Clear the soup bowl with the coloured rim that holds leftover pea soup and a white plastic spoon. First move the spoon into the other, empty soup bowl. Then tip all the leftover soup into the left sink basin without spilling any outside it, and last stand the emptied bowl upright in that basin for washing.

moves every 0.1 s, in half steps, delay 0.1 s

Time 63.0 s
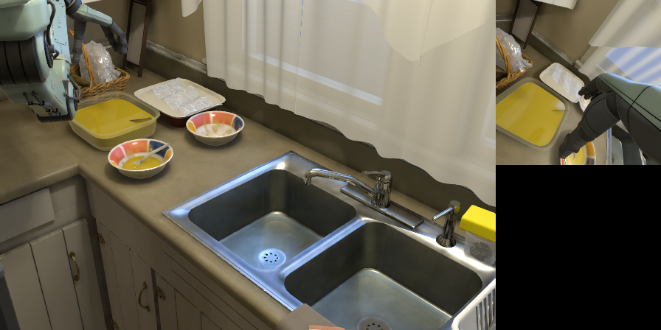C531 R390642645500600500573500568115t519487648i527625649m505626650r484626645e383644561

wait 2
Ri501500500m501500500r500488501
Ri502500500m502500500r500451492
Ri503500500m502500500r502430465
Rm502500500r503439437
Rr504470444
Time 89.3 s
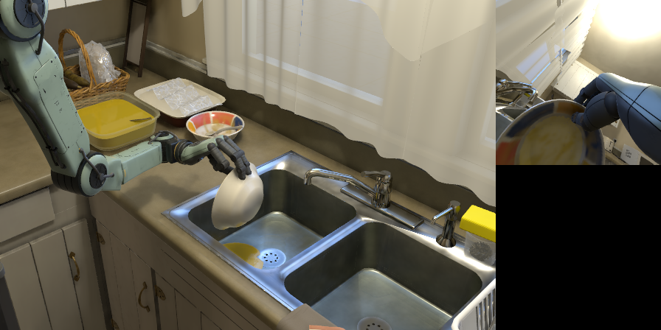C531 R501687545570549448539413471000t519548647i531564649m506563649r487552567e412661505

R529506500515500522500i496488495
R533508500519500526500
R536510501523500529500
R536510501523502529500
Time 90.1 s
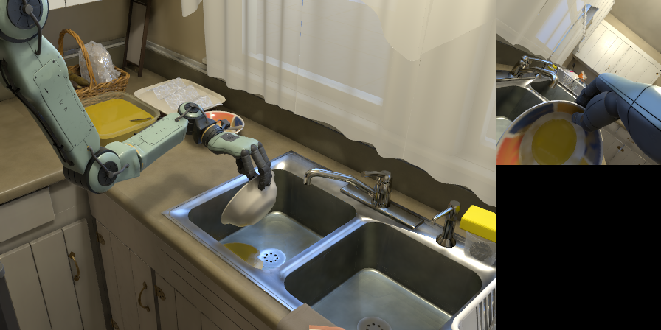C531 R515695545540586467565448444000t519548648i529564649m506563649r487552567e420659508

R525516493521520521500
R523518492521524521500
R517520490521524521500
R515522489522524518500
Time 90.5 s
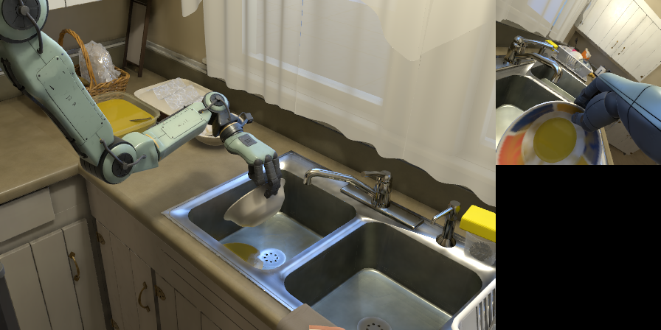C531 R518699544522594475561466428000t519548648i529564649m506563649r487552567e426656512

R513522490523524516500
R507524488525524515500
R507524486525522515500
R505526487527522514500
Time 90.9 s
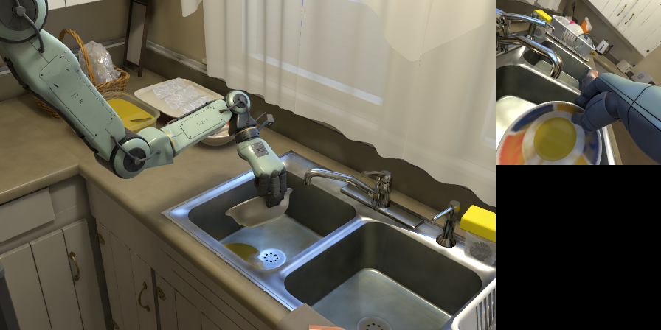C531 R520707542506600492548490413000t519547648i529564649m506563649r487552567e435653513

R504526489528522513500
R501528488528522513500
R499528489527524511500
R498530490527524510500
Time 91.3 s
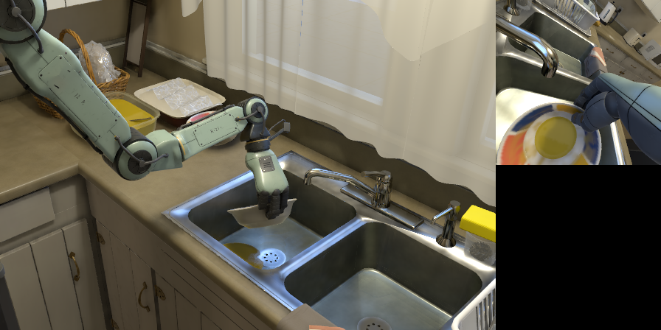C531 R520713540497599513531513406000t519547648i529564649m506563649r487552567e439652509

R497530493528522509500
R495532494529522506500t502526489
R495530494529524504500
R494532496530524503500
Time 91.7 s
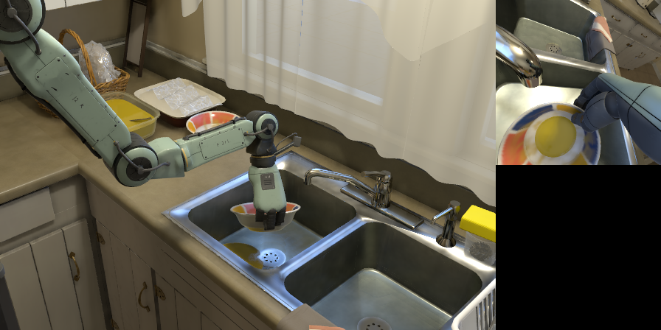C531 R519721540496594534513534407000t519546648i529563649m506563649r487552567e440654504

R493532499530522503500
R491532500529522502500
R492536502529522500500
R494542501524518500500
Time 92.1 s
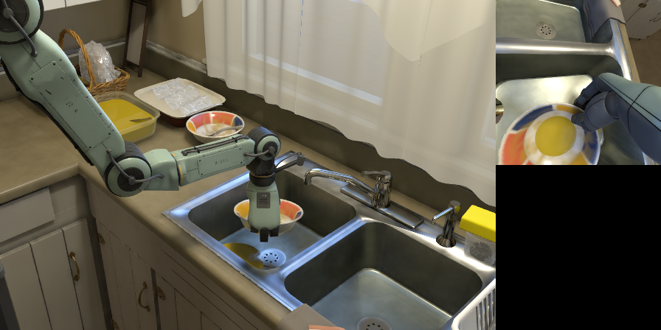C531 R518729541503584554496554416000t519546648i529563649m506563649r487552567e436656498

R496550500517512499500
R496558500511508499500
R498562501
R500556500
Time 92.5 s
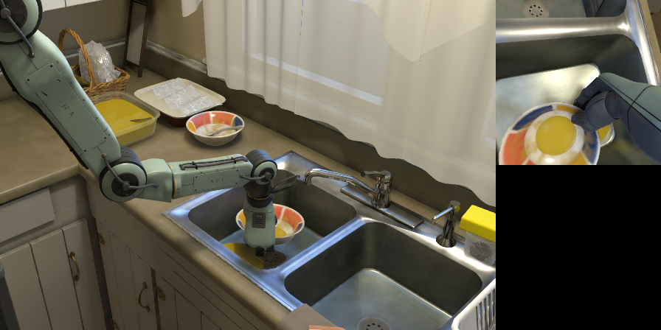C531 R517742542507579560491561421000t519546648i529563649m506563649r487552567e436656497

R500548500
R499536498502500499500
R499524498
R499514498
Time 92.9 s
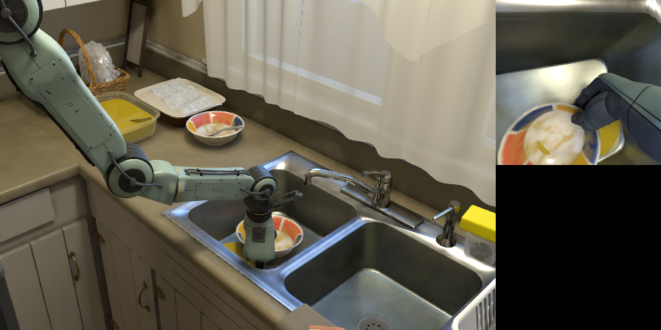C531 R518751542507579561491561421000t518547648i529563649m506563649r487552567e439655498

R499510498
hold
Rt502526489i499489495m501487493
hold
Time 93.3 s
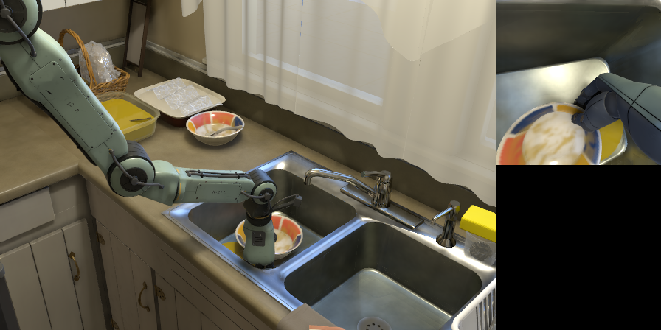C531 R518752542507579561491561421000t518547648i529563649m507563649r487552567e440655498

Rm500488493
Rm497490494
hold
hold
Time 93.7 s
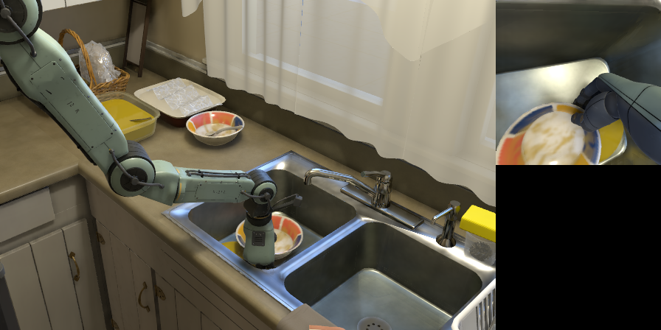C531 R518752542507579561491561421000t519547648i530563649m509564649r487552567e440655498

Rm499488494
hold
hold
hold
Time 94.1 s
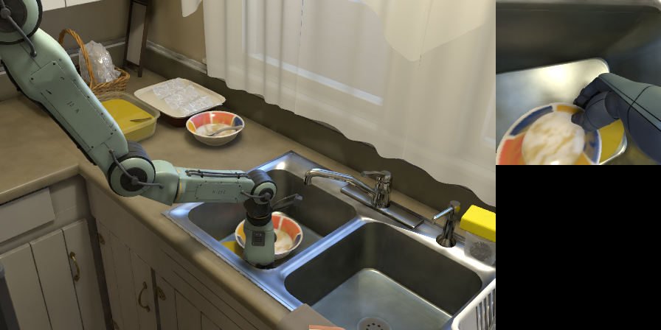C531 R518752542507579561491561421000t519547648i530563649m509564649r487552567e440655498

R500500500t501520492i498492496m498491495
Rt500507498i499497499m499497499
R499498498t500499500i500501500m500501500
R498496496
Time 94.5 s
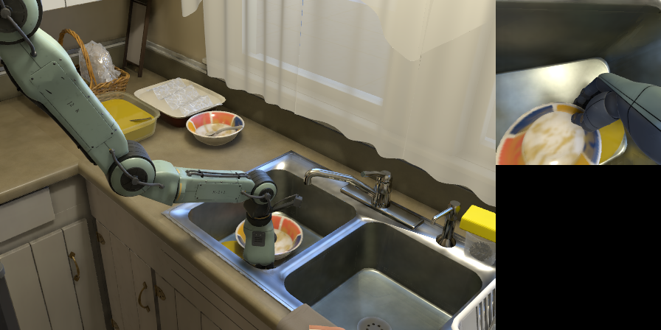C531 R518752541507579561491561421000t519546648i529564649m509564649r487552567e440655498

R497494495t500499500m501501500
R498492492i500501500m500501500
R499484485t500497500i500502500m500503500
R498474481t500493500i500508501m500508500r500499503
